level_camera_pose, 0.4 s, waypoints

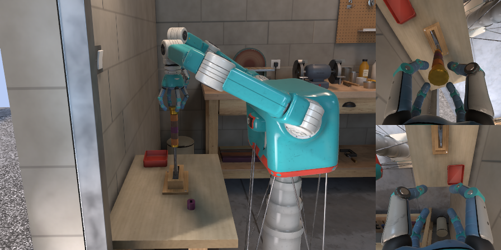R -43 231 1450, 1 100 0, -69 0 73, 60, tips 0 -37 123, 36 0 123, 0 36 123, -36 0 123. L -58 275 1223, 0 100 -1, 92 0 39, 52, tips 0 32 123, 33 0 123, 0 -33 123, -33 0 123. Base. Camera 604, 0 27 96, 100 2 0
R489558613501600500431500573060t500500500i500500500m500500500r500500500 L486569556500600499592500539052t500500500i500500500m500500500r500500500 B500500500

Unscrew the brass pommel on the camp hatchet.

Ri501500500m500501500r499500500 L486569556500600500585500447040t500492498i488500497m500511497r512500496
